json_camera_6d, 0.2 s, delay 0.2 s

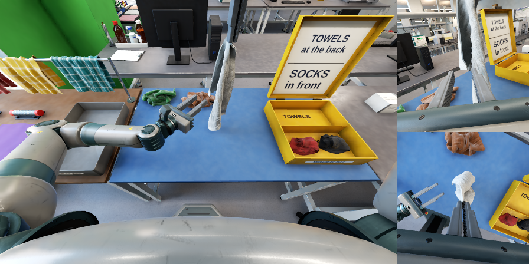R 107 -300 419, 0 58 81, 97 -21 15, 5. L 3 -136 569, 60 -60 53, 80 49 -35, 40. Base. Head 0 54. Camera 654, 0 -58 -81
{"right": {"position": [0.107, -0.300, 0.419], "rotation": [-0.257, -0.786, 0.562, 0.967, -0.207, 0.151], "gripper": 0.005}, "left": {"position": [0.003, -0.136, 0.569], "rotation": [0.054, -0.632, -0.773, 0.796, 0.495, -0.349], "gripper": 0.040}, "base": [0.000, 0.000, 0.000], "head": [0.000, 0.949]}

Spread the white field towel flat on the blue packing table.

{"right": {"position": [0.108, -0.300, 0.419], "rotation": [-0.255, -0.787, 0.562, 0.967, -0.205, 0.151], "gripper": 0.004}, "left": {"position": [0.028, -0.140, 0.572], "rotation": [0.038, -0.641, -0.767, 0.902, 0.352, -0.251], "gripper": 0.040}, "base": [0.000, 0.000, 0.000], "head": [0.001, 0.949]}
